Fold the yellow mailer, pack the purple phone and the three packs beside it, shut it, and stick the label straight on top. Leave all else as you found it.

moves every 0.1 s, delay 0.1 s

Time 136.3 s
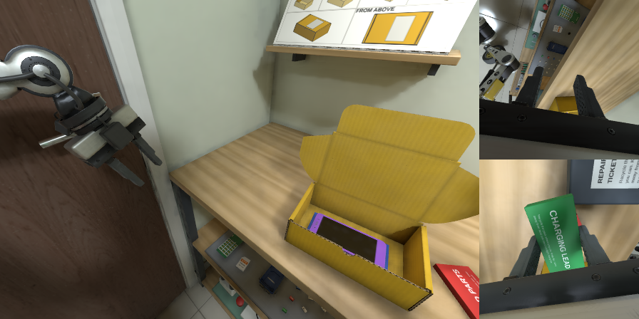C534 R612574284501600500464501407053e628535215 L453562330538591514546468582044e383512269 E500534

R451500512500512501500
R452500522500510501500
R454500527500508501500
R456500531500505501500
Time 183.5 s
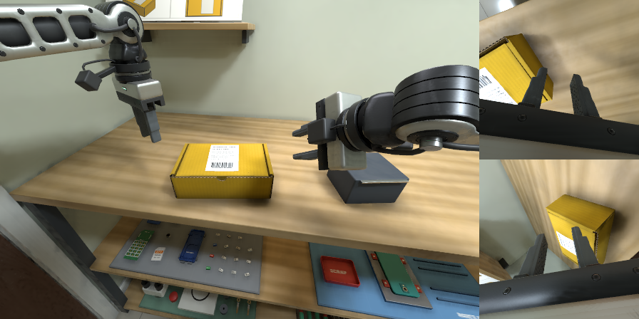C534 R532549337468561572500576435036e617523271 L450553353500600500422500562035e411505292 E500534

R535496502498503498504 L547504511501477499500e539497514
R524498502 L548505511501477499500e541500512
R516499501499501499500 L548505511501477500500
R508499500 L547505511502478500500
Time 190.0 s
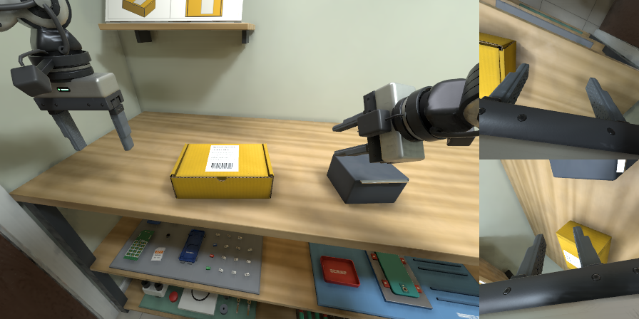C534 R550547337473564571500574433040e624525258 L435547331500600503400500500083e391501273 E500534

hold
L500500500500500500503
hold
L500500500500500500495
hold
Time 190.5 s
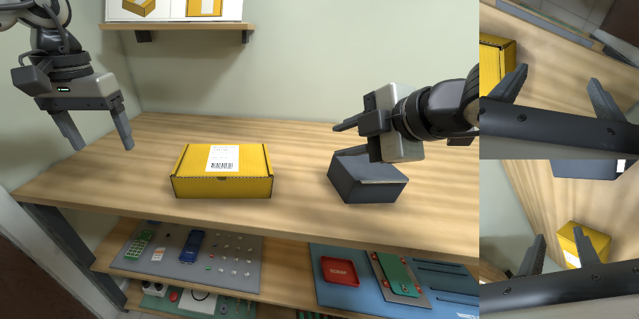C534 R550547337473564571500574433040e624525258 L435547331500600503400500500085e391501273 E500534

hold
hold
hold
hold
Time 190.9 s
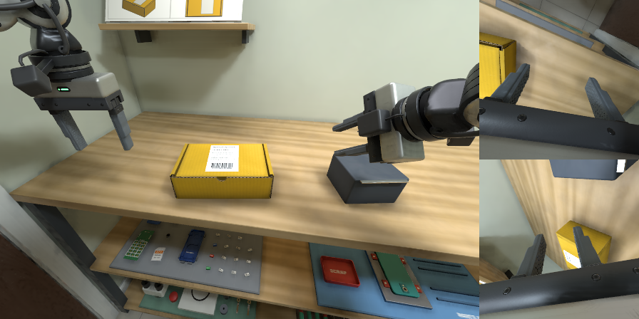C534 R550547337473564571500574433040e624525258 L435547331500600503400500500081e391501273 E500534

hold
hold
hold
hold
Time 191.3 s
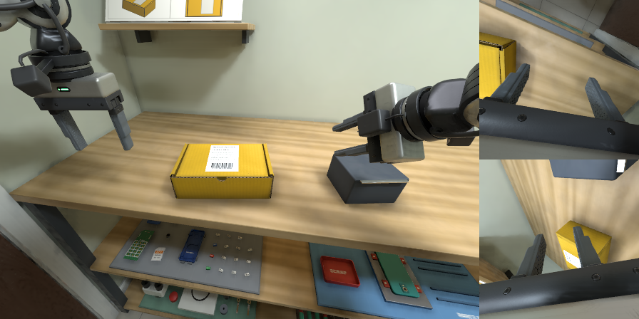C534 R550547337473564571500574433040e624525258 L435547331500600503400500500081e391501273 E500534

done
